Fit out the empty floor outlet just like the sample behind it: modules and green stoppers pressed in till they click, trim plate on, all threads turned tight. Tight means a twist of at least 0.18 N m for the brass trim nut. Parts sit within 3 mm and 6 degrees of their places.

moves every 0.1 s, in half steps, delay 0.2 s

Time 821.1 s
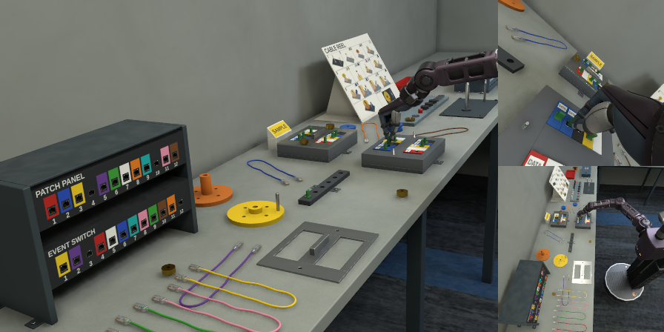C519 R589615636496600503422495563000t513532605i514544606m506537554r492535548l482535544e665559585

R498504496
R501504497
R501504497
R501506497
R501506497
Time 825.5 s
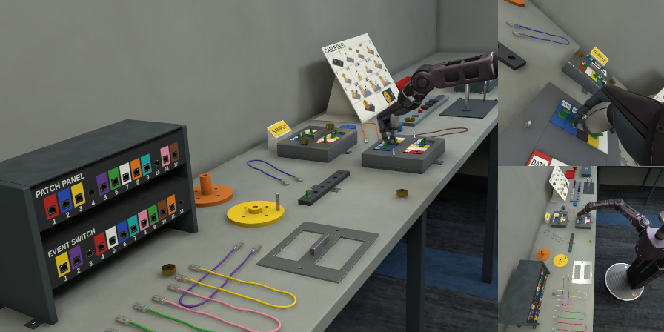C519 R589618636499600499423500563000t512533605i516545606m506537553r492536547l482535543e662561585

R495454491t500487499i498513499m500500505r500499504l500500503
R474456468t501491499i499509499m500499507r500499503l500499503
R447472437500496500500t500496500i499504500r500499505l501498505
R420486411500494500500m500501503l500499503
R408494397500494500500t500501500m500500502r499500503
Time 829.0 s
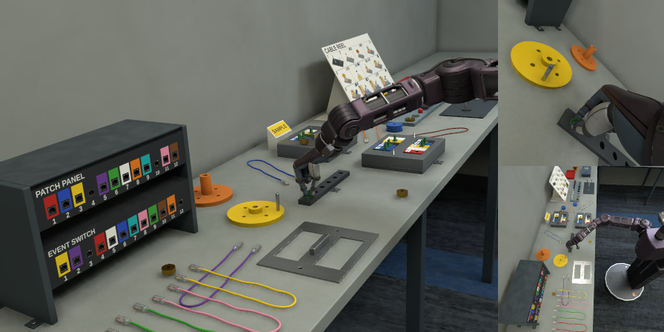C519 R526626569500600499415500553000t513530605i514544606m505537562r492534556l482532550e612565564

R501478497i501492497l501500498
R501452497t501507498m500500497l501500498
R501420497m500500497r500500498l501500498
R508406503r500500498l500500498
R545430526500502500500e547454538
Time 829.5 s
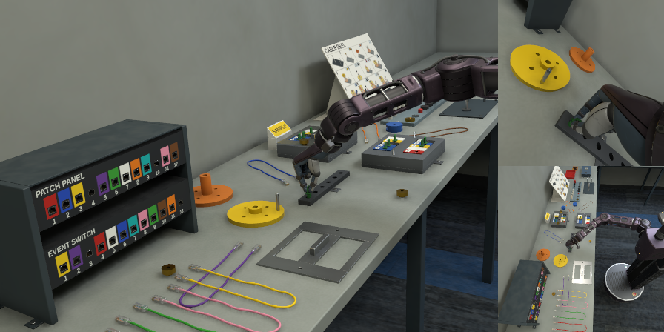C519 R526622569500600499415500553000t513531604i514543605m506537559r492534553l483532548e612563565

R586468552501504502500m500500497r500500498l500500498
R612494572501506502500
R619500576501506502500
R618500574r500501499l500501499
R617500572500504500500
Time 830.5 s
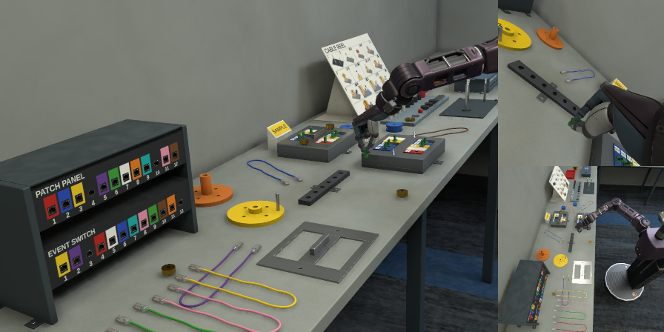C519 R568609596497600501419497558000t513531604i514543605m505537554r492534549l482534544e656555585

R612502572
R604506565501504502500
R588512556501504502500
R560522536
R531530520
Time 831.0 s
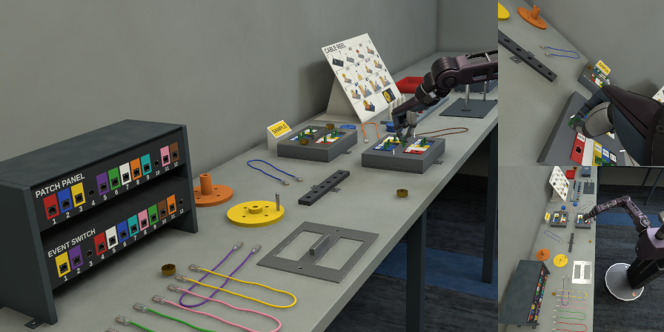C519 R595610614496600502421495561000t513531604i514543605m505537554r492535549l482534543e681558584

R510522506
hold
hold
hold
R496502497498498496500
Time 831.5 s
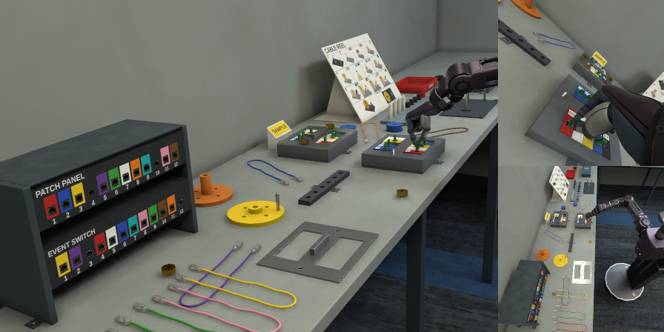C519 R604615619496600503422495562000t513531604i514543605m505537554r492535549l482534543e687559582

R493504499497496495500
R493504499497496495500
R497502499
hold
hold
hold
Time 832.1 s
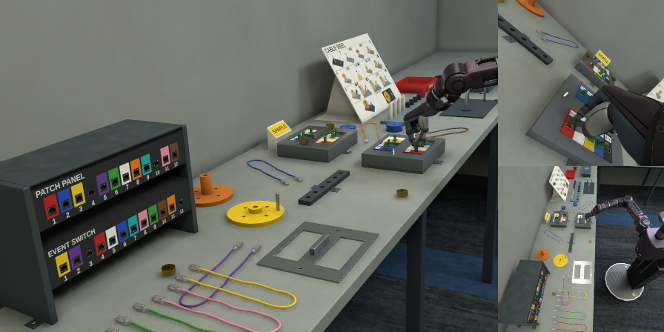C519 R603616619498600501421498561000t513531604i514543605m505537554r492535549l482534543e685559583

hold
R499500498
R499502498
R499504498
R499504498
R499506498
R499506498
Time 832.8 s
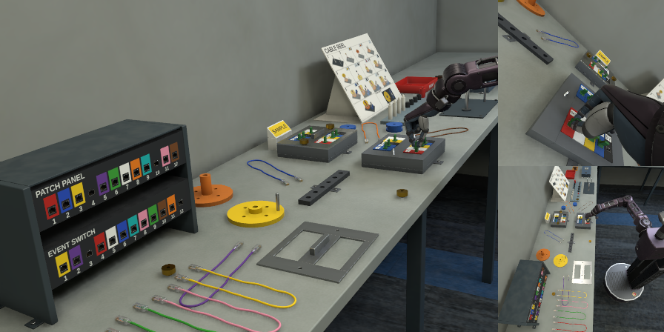C519 R603616619498600501421498561000t513531604i514543605m505537554r492535549l482534543e685559583

hold
hold
hold
R501502497t501515495i502487495l500500501
R501508497t503524489i505478489
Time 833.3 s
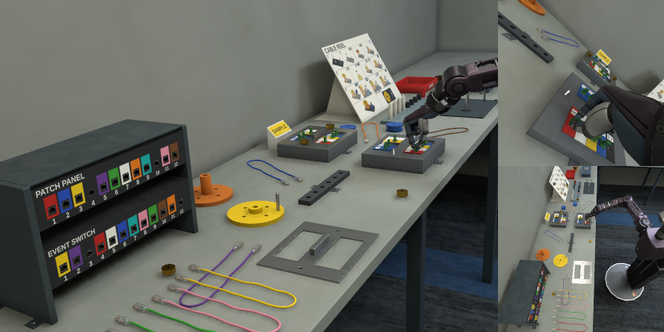C519 R603617619498600501421498561000t513531604i514543605m505537554r492535549l482534543e684559583

R501516497t504528485i506473484r499501499
R499522498i506472484m500501499l500500499
R499528498
R500532500l500501499
R500532500t504526487i506472483m500500499r500500499
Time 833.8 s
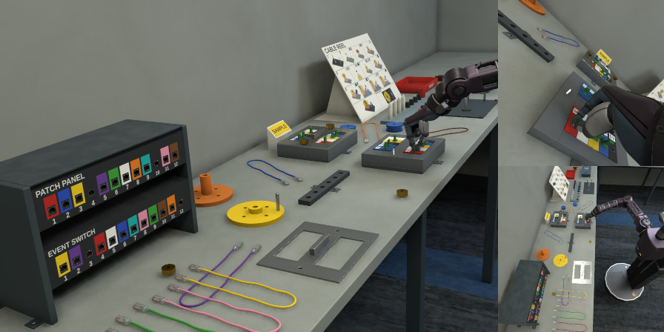C519 R603619619498600501421497561000t512533603i514543605m505538554r491536548l482534544e684559583

hold
hold
R500530500
R500518500
R500504500
R500496500
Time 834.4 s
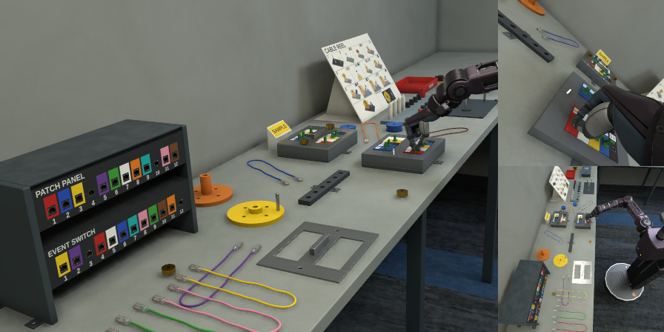C519 R603619619497600502421496561000t512533603i514542605m505538553r491536547l481535543e684559583

R499490498
hold
hold
hold
Rt502515494i503485493
R499496498t501500500i500499500
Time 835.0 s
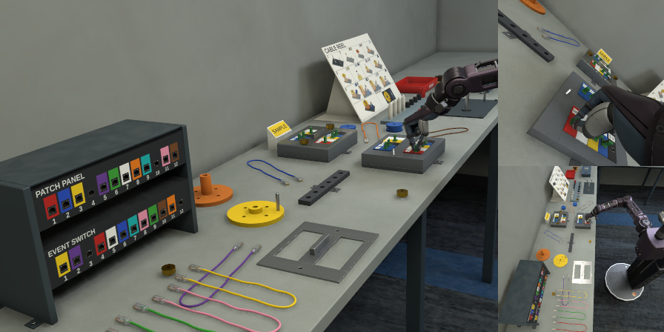C519 R603618619499600501421498561000t512532604i514542605m505538553r491536547l481535543e684559583

R499494498t500498500i500502500
R501490497t500496500i500504500
R501472497t500491500i499513500m500499502r500500501l500500501
R501456497499500498500t500489500i498516499m500500502r500499504l501498504
R499448498t501495500i499511500m500499506r500499503l500499503
R498454496498500496500m500500504r500498505l501498504
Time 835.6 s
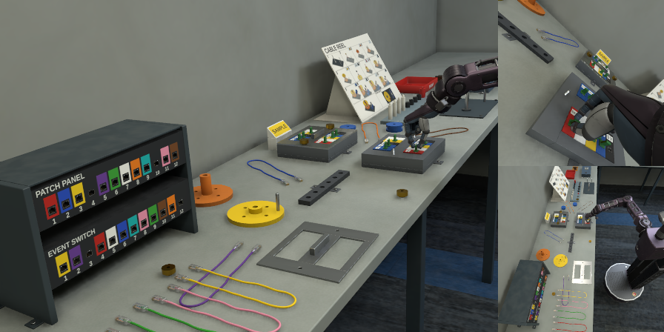C519 R603616619498600501421498561003t512526604i514547605m505538553r491536547l481535543e685559583

R498470496r500500503l500499503
Rt500501500i500499500m500499503r500501503l501499502
Rm500499503r500500502l500500501
Rm500499503l501500501
Rm500500502
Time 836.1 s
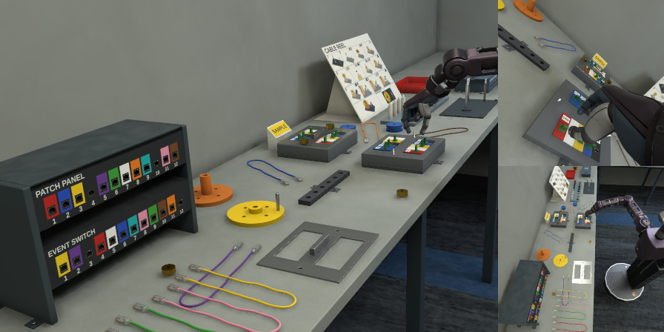C519 R603607619500600500421500561013t513521604i513558605m505537559r491535553l482533548e685558583

Rr500500501l500500501
Rm500501501r500500501l500500501
R500500500
hold
R499500498
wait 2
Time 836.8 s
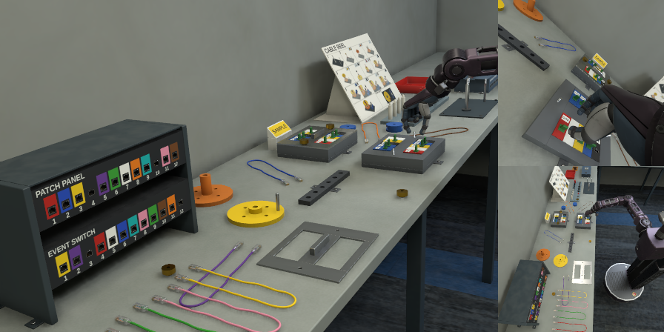C519 R603607620500600500421500561013t513521604i513557605m505536562r491534555l482533550e685558583

hold
Rt500499501i500501501m500500501
Rt500492502i500509502m499501510
Rt500481502i502520502m498510528
Rt500474499i505526499m498531539
Rt500476497i505522497m499548532
Ri505513497m501539517
Rt500492498m502525502
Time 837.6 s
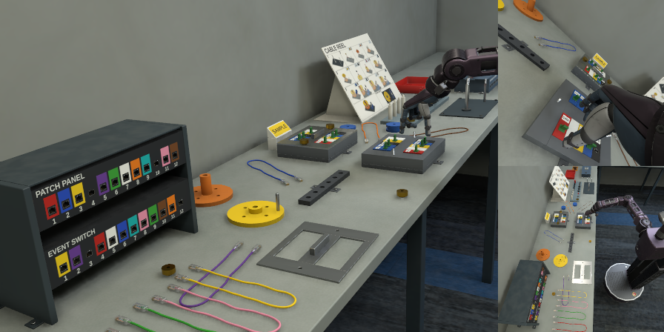C519 R603607619500600500421500561054t513501606i516581607m503553597r491534555l482533550e685558583

Rm502511499
hold
hold
Rm500501500
R494494489t500516501i500488501m500488500
R482486474500498500500
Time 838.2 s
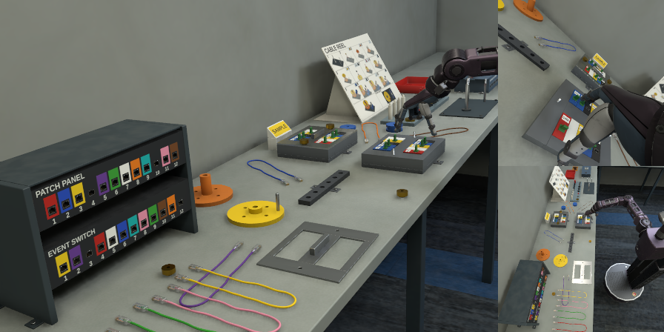C519 R603607619500600500421500561081t512489603i520589604m505589605r491534555l482533550e685558583

R465482446t500514501i500488500m500488500
R446486418500498500500t500511500i500490500m500488500
R432492396500498500500t500513500i500488500m500488500
R424496384500496500500i500488500m500488500
R422498381500496500500t500504500i500496500m500495500
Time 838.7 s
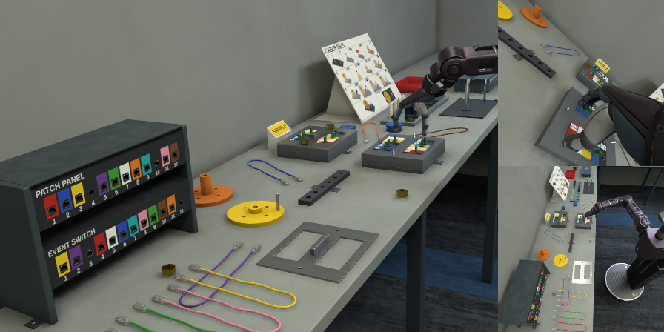C519 R597605611500600500420500560056t513506605i519574605m505574605r491534555l482533550e682557583

R420498377500496500500t500499500i500498500m500498500
R420500377500496500500t501506499i500496499m500497499l500500499
R420500377500496500500t500502500i500497500m500497500l501500500
R420500377500496500500t501510498i500495499m500494499r500500499l500500499
R420498377t500499500i500501500m500500501r500499500l500500501
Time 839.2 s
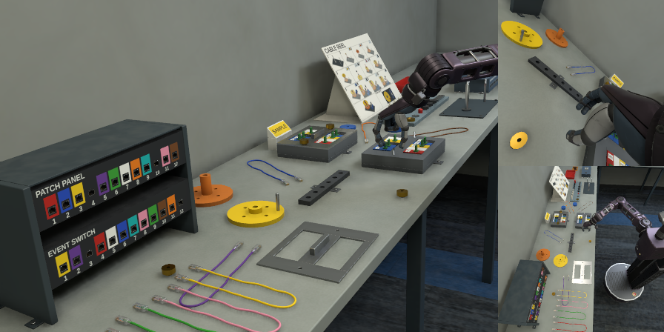C519 R578604582500600500418500558036t513515605i519564605m505564605r491534555l482533550e663557585

R419498375500496500500i501500500m500501500
R420500377r500500501
R420500377500496500500
R421498379500496500500
R423498378
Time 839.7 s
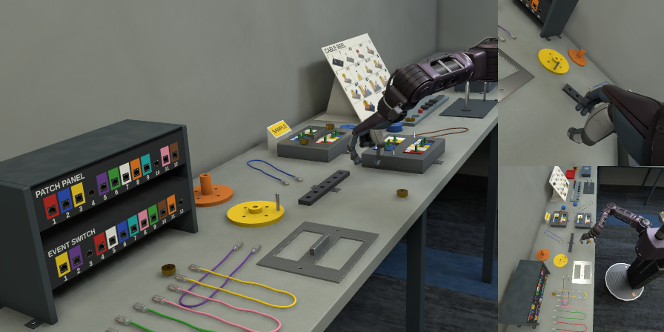C519 R557605552500600500417500555031t513518604i520561605m505562605r492533555l482533550e633558579

R422500376501496502500e392366385
R422510376e401384376
R422518385501498502500e411442373
R433544393e427526396
R448570419498496501500e448556421
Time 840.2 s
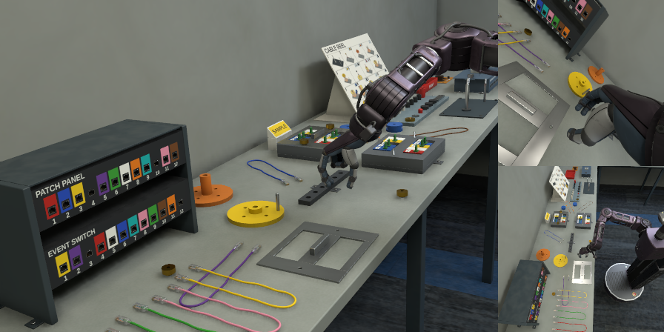C519 R538605524500600501415500553032t513517604i520561605m505562605r492534556l482533551e606543556

R466578448e465564446
R486570473e482560474
R498546492
R502524499
hold
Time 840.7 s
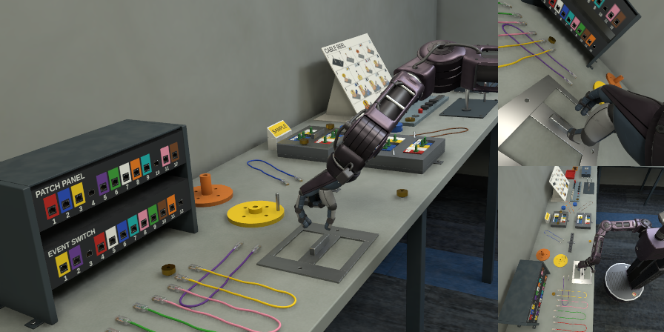C519 R526620506501600500414501551032t513517604i520561605m505562605r492534556l482533551e593553538

hold
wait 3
R504498498
hold
hold
hold
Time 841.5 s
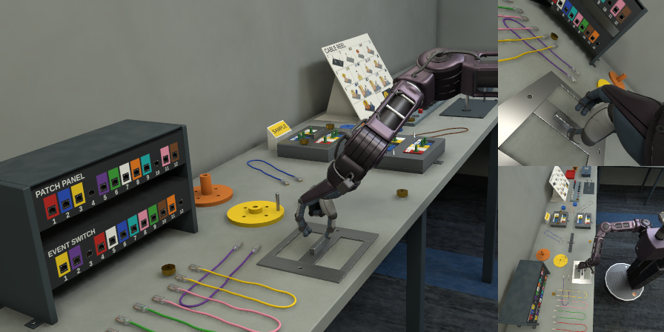C519 R526623506500600500414500551032t513517604i520561605m505562605r492534556l482533551e593556538

R501482497
R501462497
R501440497
R502432499
R504438498
R502454499
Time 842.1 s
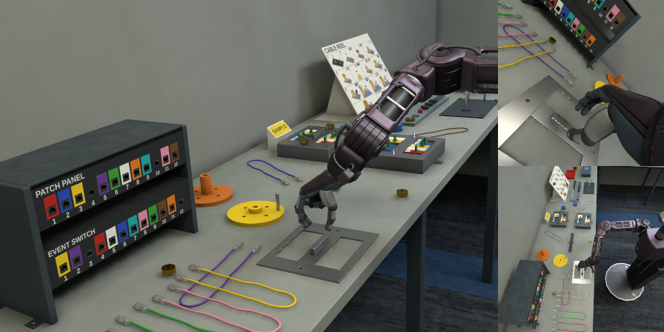C519 R526617506500600500414500551032t513517604i520561605m505562605r492534556l482533551e594552539

R501474497
hold
hold
hold
Rt499499501i499502501m500499500
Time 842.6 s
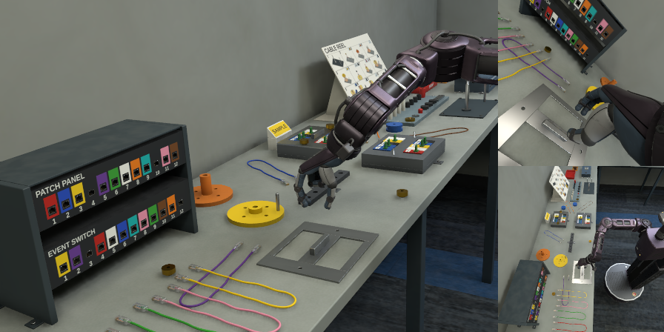C519 R526607506500600500414500551032t513517604i520561605m505562605r492534556l482533551e595547540

Rt499493502i498508502m499492497
Rt500484501i497518501m499479482
Rt500477499i496522499m499478468
Rt500479497i495519497m500484465
Rt500486497i497511497m500494479
Ri497504498m501498491
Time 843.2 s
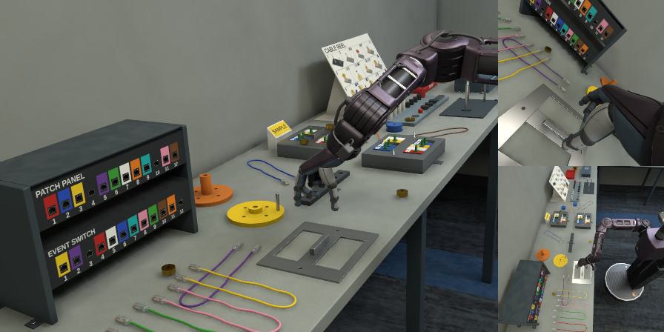C519 R526607506500600500414500551049t512499605i517582606m504539581r492534556l482533551e595547540

Rm501499495
Rm501500496
hold
hold
hold
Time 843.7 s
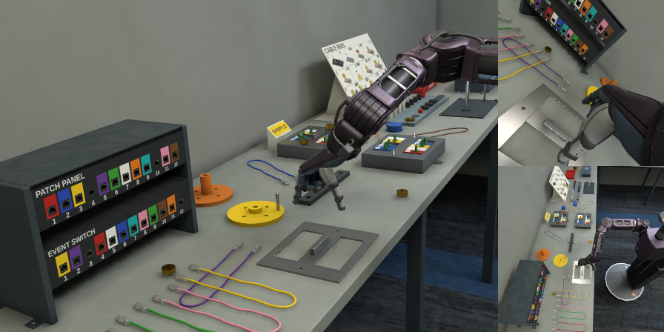C519 R526607506500600500414500551059t512489603i513585605m506536563r492534556l482533551e595547540

hold
R502474499t500508501i499497500e504476498
R501446497t500517501i499488500e505454493
R501410497t500516501e512426489
R503386496t500514500i500493499e518410484
R502366499t500513500i500492499e525402478
R502354499t500513500i500488500e532404474
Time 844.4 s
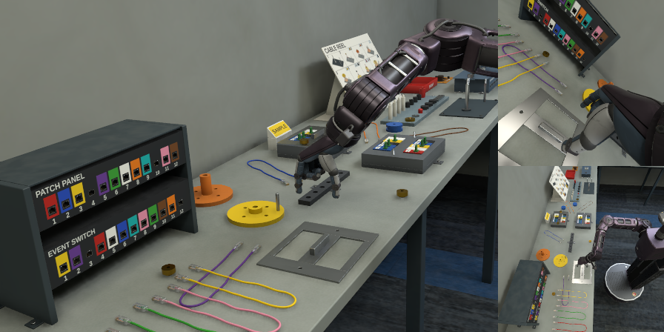C519 R526599506500600500414500551040t512503604i512574606m506536563r492534556l482533551e596539539

R504352503t500511500i500488500e537408472
R508356511t500499500i500497500l501500499e542414473
R519366535t500506499i501492499m500500499r500500499e548424493
R532380560t500502500i500495500e558436515
R546408591e566450544
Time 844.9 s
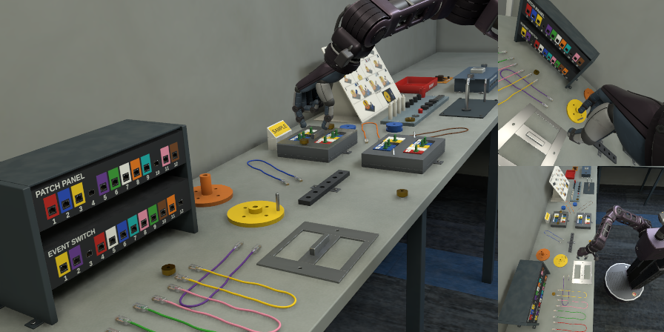C519 R527565507500600500414500551019t512518604i512562605m506536563r492534556l482533551e604516533

R555436613i500498500e572468568
R560468627500502500500t501513497i502487496m500500499r500500499l500500499e575486587
R562488632t500502500i501500500m500500501r500500501l500500501e575502592
R563498629t501507499i501493499m499500500r500500499l500500499e575514587
R563498629t500495502i499507502m499500501r500500501l500500501e577522582
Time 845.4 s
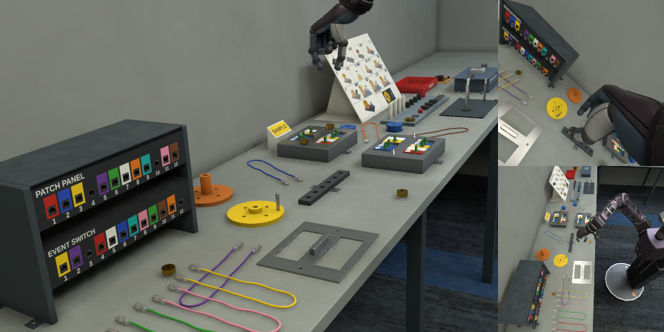C519 R538544529500600500414500551011t513522604i513554605m506536562r492534555l482533550e621506545

R563498629t500496501e575526574
R563498629e573530566
R563500629e569534559
R562500628e563536551
R561498629502502499500e556536543
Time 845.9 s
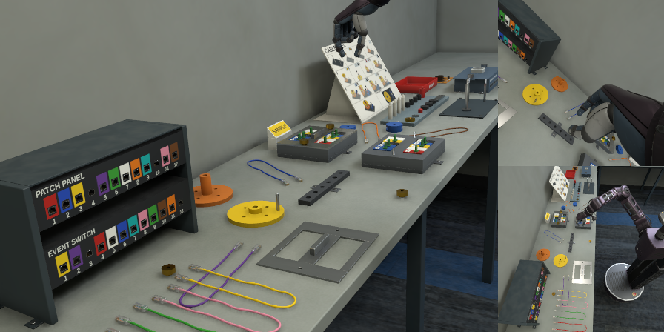C519 R553544562500600500414500552011t513522604i513556605m505536562r492534556l482533550e639511564

R561498629e548536536
R562498628e543534530
R562500628500502500500e534532525
R561500629e522530520
R560502627e507526514
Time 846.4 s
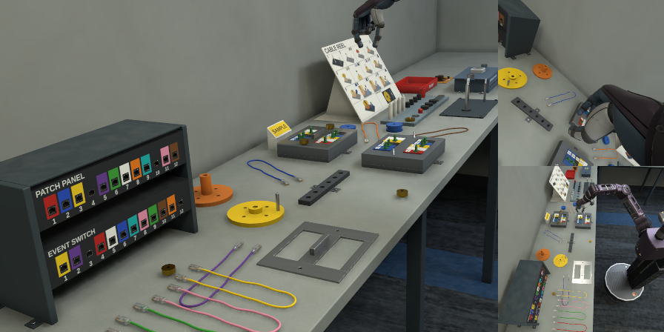C519 R568544594500600500415500552012t513522604i513557605m505536562r492534556l482533550e653520574

R557504617e496522509
R551510602e488518506
R535518572
R519524540
R507520514
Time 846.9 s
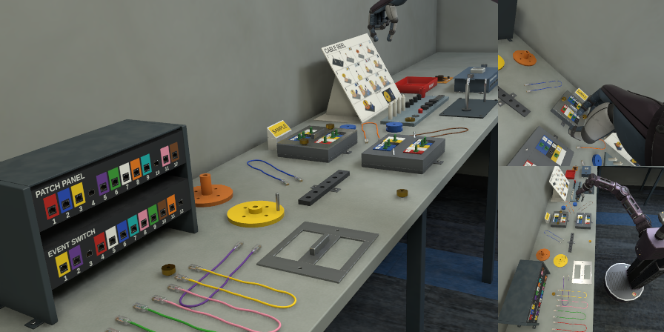C519 R583545625500600499415500553012t513522604i513557605m505536562r492534556l482533550e654526578

hold
R501500497
hold
hold
R501514497
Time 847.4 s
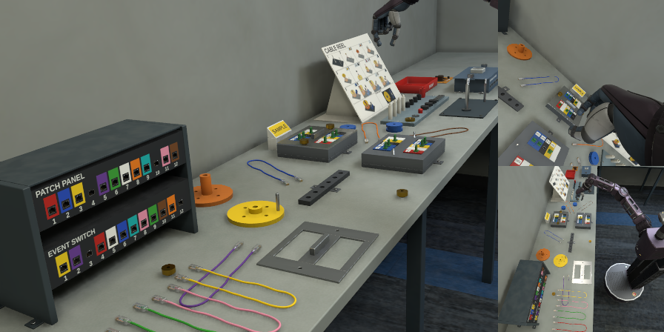C519 R586549630500600500415500553012t513522604i513557605m505536562r492534556l482533550e654528579

R501530497
R501540497501500502500
R501538497
R501538497499498503500
R500540496
R500540496
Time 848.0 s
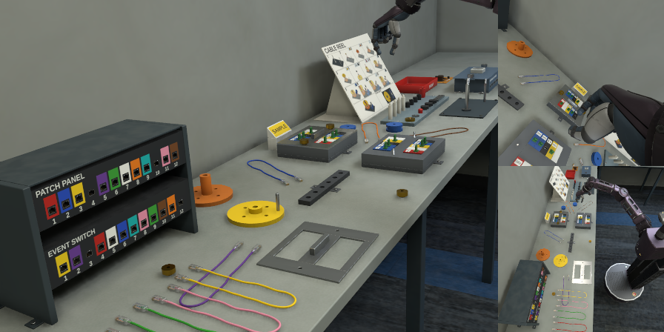C519 R586556630499600500415499553012t513522604i513557605m505536562r492534556l482533550e657531580

R501540497
R501540497
R501540497501498502500
R501540497
R501538497
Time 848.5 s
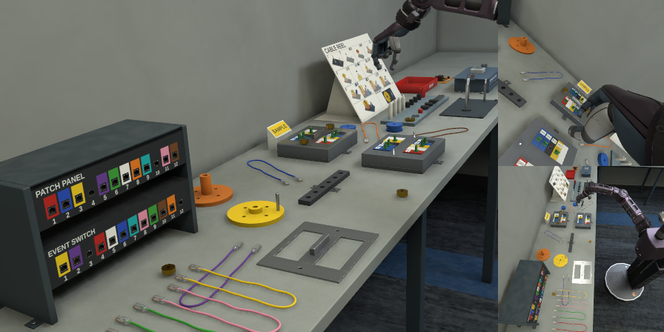C519 R586566630499600500415499552012t513522604i513557605m505536562r492534556l482533550e660536582

R501538497498500501500
R501540497
R501540497499500503500
R502540499
R501538497501498502500
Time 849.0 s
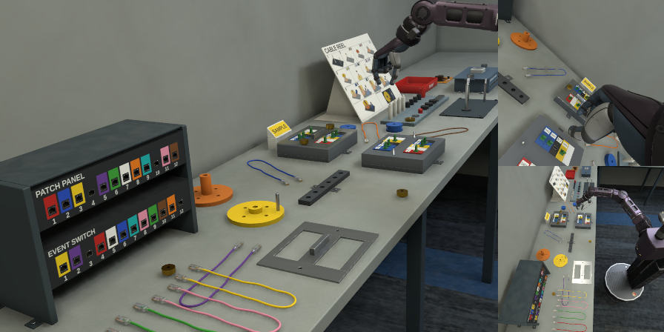C519 R585576630498600499414498552012t513522604i513557605m505536562r492534556l482533550e663541583

R501538497
R501538497
R501538497499500503500
R501540497
R501540497
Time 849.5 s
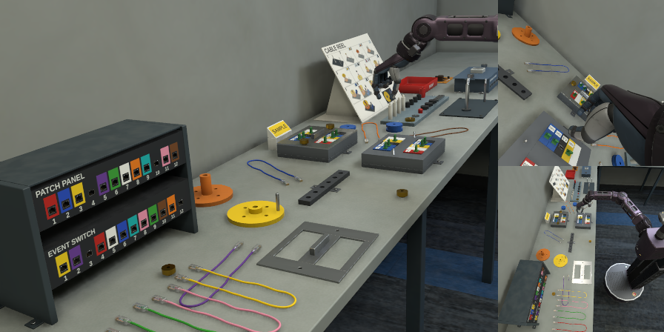C519 R586586631497600499414497551012t513522604i513557605m505536562r492534556l482533550e664545584

R501540497500498500500
R499538498
R501538497
R501538497499498503500
R501538497
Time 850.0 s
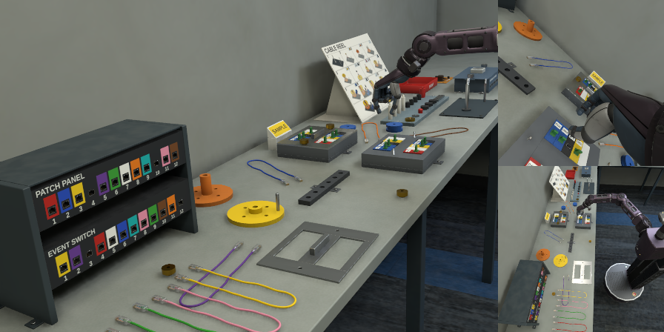C519 R586596631496600499414497550012t513522604i513557605m505536562r492534556l482533550e665549585

R501538497
R501538497
R499538498501500502500
R499540498e491508500
R501538497
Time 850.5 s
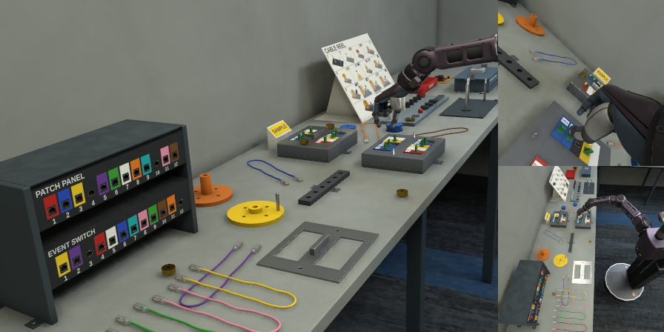C519 R585606631495600498413496549012t513522604i513557605m505536562r492534556l482533550e664552585

R501522497
R501508497500498500500
hold
hold
hold
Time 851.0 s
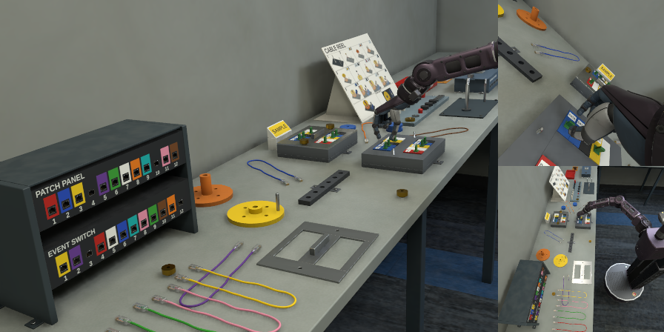C519 R585613631494600498413495549012t513522604i513557605m505536562r492534556l482533550e663554585

hold
hold
R500498496
hold
R500498496
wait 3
R501476497501500497500
R501456497502500495500
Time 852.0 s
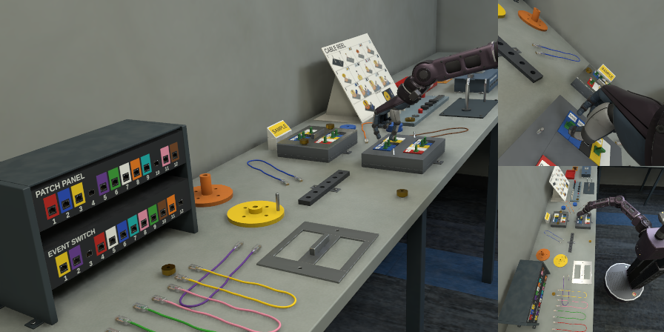C519 R585613631494600498413496549012t513522604i513557605m505536562r492534556l482533550e663554585

R500446496503502492500
R500452496504502491500
R498468496503500494500
hold
hold
